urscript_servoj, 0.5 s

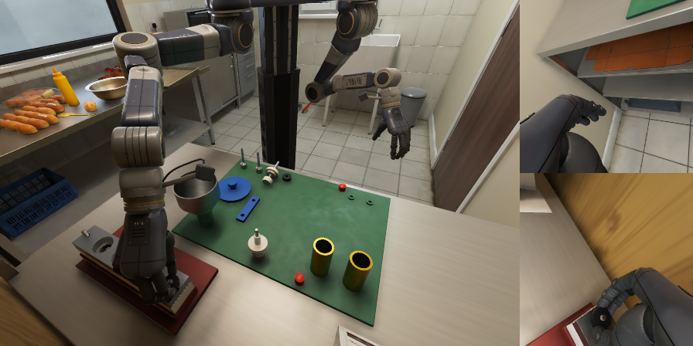R joints 54 88 -106 52 88 -40 17, 650 -464 922, 0 0 -100, 97 -23 0, 21, tips 15 30 124, 24 67 126, 6 66 126, -10 40 60, -21 40 54. L joints 18 -23 10 130 18 -78 -25, 302 269 832, -9 0 -100, -100 0 9, 96, tips 15 12 123, 21 -106 124, 4 -106 125, -13 -107 122, -28 -104 102. Torso joints 590. Base. Camera 898 -341 1321, -76 17 -63, 26 96 -6
servoj([0.9343, 1.5324, -1.8427, 0.9135, 1.5277, -0.7037, 0.2983]) # right
rq_move(199) # right
set_thumb([0.015, 0.030, 0.124]) # right
set_index([0.024, 0.067, 0.126]) # right
set_middle([0.006, 0.066, 0.126]) # right
set_ring([-0.010, 0.040, 0.060]) # right
set_little([-0.021, 0.040, 0.054]) # right
servoj([0.3075, -0.4044, 0.1720, 2.2667, 0.3073, -1.3605, -0.4375]) # left
rq_move(0) # left
set_thumb([0.015, 0.012, 0.123]) # left
set_index([0.021, -0.106, 0.124]) # left
set_middle([0.004, -0.106, 0.125]) # left
set_ring([-0.013, -0.107, 0.122]) # left
set_little([-0.028, -0.104, 0.102]) # left
set_torso([0.590])
set_base([0.000, 0.000, 0.0000])

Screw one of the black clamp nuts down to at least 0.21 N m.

servoj([0.6989, 1.5766, -1.9651, 0.8380, 1.1785, -1.1049, 1.4330]) # right
rq_move(239) # right
set_thumb([0.017, 0.045, 0.119]) # right
set_index([0.022, 0.059, 0.123]) # right
set_middle([0.005, 0.057, 0.122]) # right
set_ring([-0.010, 0.041, 0.057]) # right
set_little([-0.021, 0.041, 0.052]) # right
servoj([0.3076, -0.4075, 0.1715, 2.2639, 0.3077, -1.3544, -0.4387]) # left
set_torso([0.592])
set_base([0.000, 0.000, -0.0001])
